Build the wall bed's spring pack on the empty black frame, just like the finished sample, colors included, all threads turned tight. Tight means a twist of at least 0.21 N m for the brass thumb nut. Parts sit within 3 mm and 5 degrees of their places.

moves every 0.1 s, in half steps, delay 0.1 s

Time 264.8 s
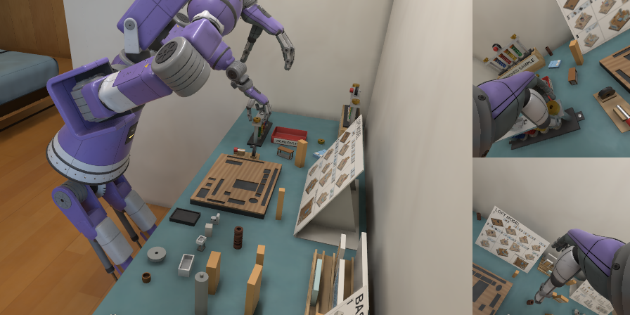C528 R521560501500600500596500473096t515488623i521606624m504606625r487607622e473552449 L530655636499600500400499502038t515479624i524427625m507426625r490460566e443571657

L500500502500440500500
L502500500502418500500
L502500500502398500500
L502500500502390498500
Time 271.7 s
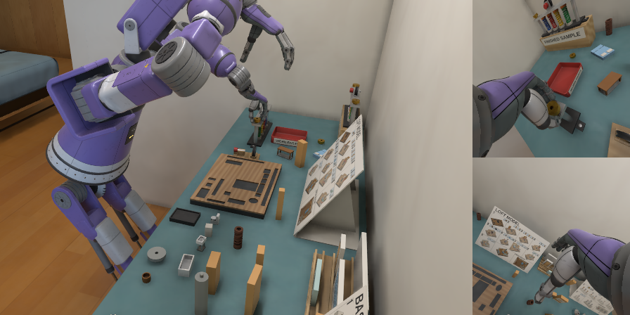C528 R521560501500600500596500473096t515488623i521606624m504606625r487607622e473553449 L530655636500600499435500424038t515480624i524427625m506426626r490460566e454581657

L500500498502430500500t500499500i500501500m500502499
L498502498500462502500t500494500i500507500m500506499
L498502498500490502500t500491500
L498502500500504502500t500496500i500504500
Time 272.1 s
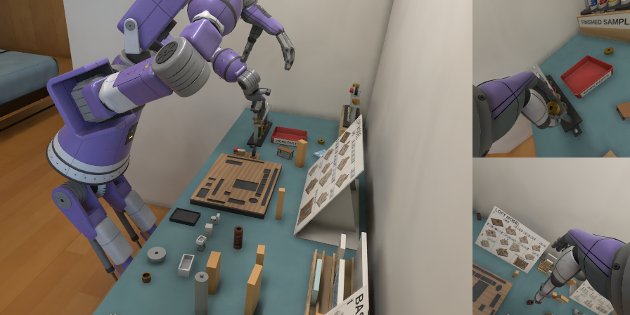C528 R521560501500600500596500473096t515488623i521606624m504606625r487607622e473553449 L530655636500600500462500407028t515475624i524433625m506431625r490460566e462585656

L498500502500508502500t500502500i500504500m500504500
L500500502500522500500m500504500
L500502500500542500500t500499500i500501500m500499500
L500502500500570500500t501485497i499505498m500504498r500500498e444472512
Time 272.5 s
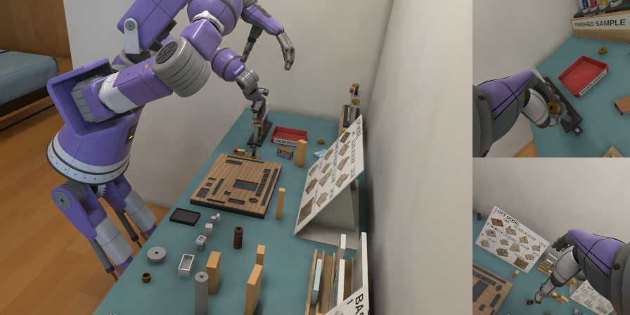C528 R521560501500600500596500473096t515488623i521606624m504606625r487607622e473553449 L530655636500600500448500415028t515477624i524435625m506434625r490460566e458583657

L500500500498596500500t502470491i498512496m500511496r500500497
L498498500498608500500t504458482i497520493m499518492
L498500502500608500500i498519492r500500497
L500498502500588498500i498521492m499518492r500500497
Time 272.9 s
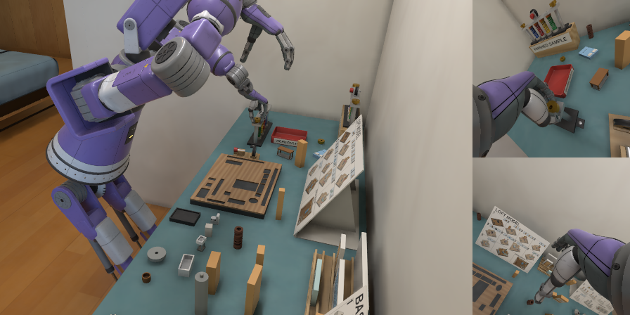C528 R521560501500600500596500473096t515488623i521606624m504606625r487607622e473553449 L530656636499600500404499471023t517473624i523435625m505435624r490460563e445574658

L502498502498564498500t502463484m500517493
L502498502498550498500t501467486i497517494m500515494r500500497
L502498502498544498500t500471489i497514495m501512495
L502498502500544500500t500475491i497512496m501510496r500499497
